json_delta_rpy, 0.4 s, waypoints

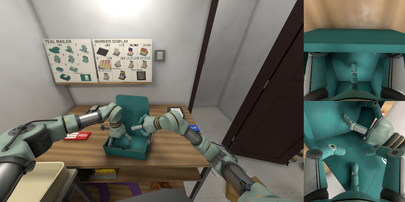R 548 -33 131, 55 61 -57, 37 43 82, 45, tips 0 -32 133, 28 16 133, -23 15 132. L 554 83 17, -1 -1 -100, 99 17 -1, 74, tips 0 44 147, 39 -23 146, -39 -23 147. Base. Head -12 30. Camera 110 -21 559, 84 -18 -50, -21 -98 0

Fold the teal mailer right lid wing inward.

{"right": {"position": {"x": -8.9, "y": -4.6, "z": -2.3}, "rotation": {"roll": -0.2, "pitch": -1.3, "yaw": 0.0}, "grip": 0.34, "thumb": {"thumb_x": 0.0, "thumb_y": 0.1, "thumb_z": 0.0}, "index": {"index_x": 0.7, "index_y": 0.2, "index_z": 0.3}, "middle": {"middle_x": -4.9, "middle_y": 2.8, "middle_z": 1.9}}, "left": {"position": {"x": -2.6, "y": 2.9, "z": -19.0}, "rotation": {"roll": -1.5, "pitch": -0.3, "yaw": 0.1}, "grip": 0.56, "thumb": {"thumb_x": 0.0, "thumb_y": 0.1, "thumb_z": 0.5}, "index": {"index_x": 7.0, "index_y": -5.0, "index_z": 4.0}, "middle": {"middle_x": 0.3, "middle_y": 0.2, "middle_z": 0.4}}}
